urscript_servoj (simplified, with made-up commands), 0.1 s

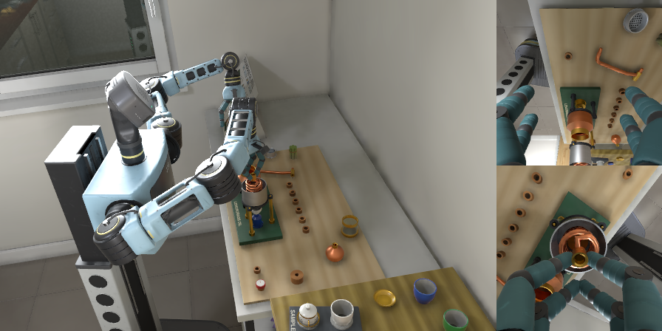R joints 109 -21 -86 66 -72 97 40, 333 184 231, -1 -5 -100, -66 -75 5, 9, tips 19 -12 129, 19 13 130, -19 5 130, -19 -4 130. L joints 83 120 -70 101 -63 103 1, 253 530 221, 8 -33 -94, 97 23 0, 100, tips 18 59 131, 19 -58 131, -19 -58 131, -19 58 131. Torso joints 649. Base. Camera 521 -1026 1110, -13 81 -57, 99 10 -8
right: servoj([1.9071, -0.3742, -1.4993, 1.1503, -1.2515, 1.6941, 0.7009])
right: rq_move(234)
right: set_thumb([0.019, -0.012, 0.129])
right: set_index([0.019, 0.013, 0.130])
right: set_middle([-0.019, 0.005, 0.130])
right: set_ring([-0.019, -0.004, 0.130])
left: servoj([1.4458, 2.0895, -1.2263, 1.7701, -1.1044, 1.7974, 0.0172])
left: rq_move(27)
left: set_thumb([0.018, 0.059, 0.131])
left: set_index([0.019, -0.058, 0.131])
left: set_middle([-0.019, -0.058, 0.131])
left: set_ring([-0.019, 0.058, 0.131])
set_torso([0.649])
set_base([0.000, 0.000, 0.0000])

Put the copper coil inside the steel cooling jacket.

right: servoj([1.8967, -0.3756, -1.5135, 1.1630, -1.2610, 1.6800, 0.7093])
right: rq_move(255)
right: set_thumb([0.019, 0.014, 0.114])
right: set_index([0.019, -0.029, 0.096])
right: set_middle([-0.019, -0.033, 0.095])
right: set_ring([-0.019, 0.034, 0.095])
left: rq_move(26)
left: set_thumb([0.018, 0.058, 0.131])
left: set_middle([-0.019, -0.059, 0.131])
set_base([0.000, 0.000, -0.0001])
